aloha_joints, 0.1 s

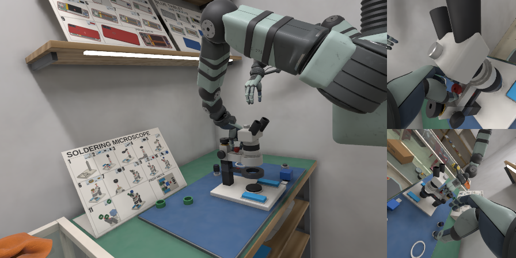R joints 153 42 21 96 18 -60 -99, 471 -239 344, -1 0 -100, 9 100 0, 65, tips 12 1 104, 20 78 106, 6 78 105, -8 34 55. L joints 126 5 28 97 -13 -30 -79, 455 -21 190, 1 1 -100, 16 99 1, 4, tips 3 -28 105, 22 -51 105, 5 -38 58, -9 -35 52. Torso joints 780. Base. Camera 41 677 420, 65 -74 -18, -76 -65 -11
[2.205, 0.084, 0.490, 1.685, -0.228, -0.528, -1.384, 0.05, 0.003, -0.028, 0.105, 0.022, -0.051, 0.105, 0.005, -0.038, 0.058, -0.009, -0.035, 0.052, 2.669, 0.726, 0.364, 1.684, 0.306, -1.041, -1.735, 0.80, 0.012, 0.001, 0.104, 0.020, 0.078, 0.106, 0.006, 0.078, 0.105, -0.008, 0.034, 0.055, 0.780, 0.000, 0.000, 0.000]

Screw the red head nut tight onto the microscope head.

[2.204, 0.083, 0.491, 1.683, -0.228, -0.528, -1.384, 0.03, -0.001, -0.029, 0.105, 0.026, -0.052, 0.105, 0.005, -0.038, 0.057, -0.009, -0.035, 0.052, 2.669, 0.726, 0.364, 1.684, 0.306, -1.041, -1.736, 0.80, 0.012, 0.001, 0.104, 0.020, 0.078, 0.106, 0.006, 0.079, 0.105, -0.008, 0.034, 0.055, 0.780, 0.000, 0.000, 0.000]
